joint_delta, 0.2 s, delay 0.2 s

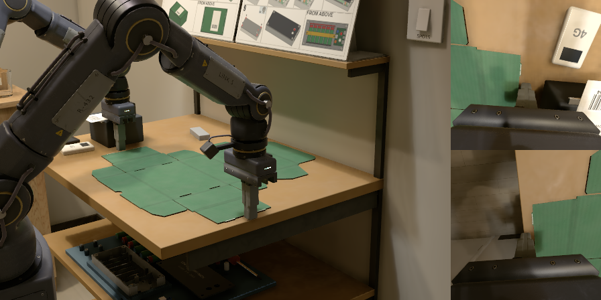R joints 5 38 3 87 -27 57 13, 528 -251 795, 0 0 -100, 1 100 0, 0. L joints 6 38 -9 82 -17 57 -4, 530 327 794, 0 0 -100, 0 100 0, 0. Torso joints 394. Base. Camera -160 -1176 1287, 54 79 -30, 82 -57 -3

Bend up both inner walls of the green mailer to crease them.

R501503499502499494500501 L485503499510498491518501 B500500500
